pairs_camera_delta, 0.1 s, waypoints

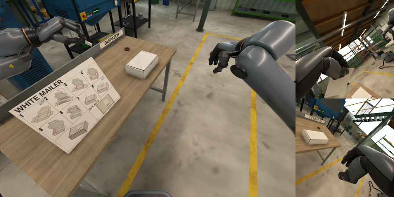R 270 -130 519, 0 47 88, 1 -88 47, 26, tips 17 26 124, 25 68 124, 6 69 124, -15 69 121. L -263 -236 514, 63 7 77, -53 77 36, 0, tips 17 -43 123, 24 -55 124, 6 -53 124, -13 -51 119. Base. Head 0 50. Camera 1465, 0 -64 -77

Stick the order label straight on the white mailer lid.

R: position x=+0 y=+0 z=-1 rotation rx=+0.1 ry=+0.0 rz=+0.0 thumb thumb_x=+0 thumb_y=+0 thumb_z=+0 index index_x=+0 index_y=+0 index_z=+0 middle middle_x=+0 middle_y=+0 middle_z=+0 ring ring_x=+0 ring_y=+0 ring_z=+0 | L: position x=+0 y=+0 z=-1 rotation rx=+0.1 ry=+0.2 rz=-0.2 thumb thumb_x=+3 thumb_y=-20 thumb_z=-8 index index_x=-1 index_y=+14 index_z=-6 middle middle_x=+0 middle_y=+7 middle_z=-3 ring ring_x=+0 ring_y=+2 ring_z=-1 | base forward=+0 left=+0 turn_left=-10.6 | head pan=+0.2 tilt=+0.0
